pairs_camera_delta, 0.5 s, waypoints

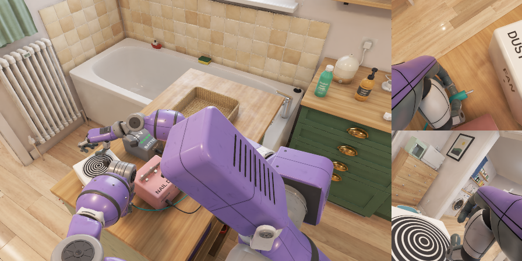R -398 88 1020, -52 69 50, -82 -25 -51, 13, tips 17 27 106, 18 67 107, 7 43 74, -10 41 66. L -234 253 955, 22 23 95, 48 -87 10, 1, tips 17 -35 106, 19 -56 108, 6 -45 62, -10 -43 56. Base. Camera 886, -2 -71 -70

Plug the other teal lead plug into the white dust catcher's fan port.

R: position x=+0 y=+0 z=+0 grip=-1 thumb thumb_x=-1 thumb_y=-1 thumb_z=+0 index index_x=+0 index_y=+0 index_z=+0 middle middle_x=+0 middle_y=+0 middle_z=+0 ring ring_x=+0 ring_y=+0 ring_z=+0 | L: position x=-30 y=-9 z=+27 rotation rx=+2.9 ry=+9.3 rz=+6.3 grip=-1 thumb thumb_x=+3 thumb_y=-19 thumb_z=-10 index index_x=+4 index_y=+18 index_z=-12 middle middle_x=+0 middle_y=+1 middle_z=+1 ring ring_x=+0 ring_y=+0 ring_z=+0 | base forward=+0 left=+0 turn_left=+0.0
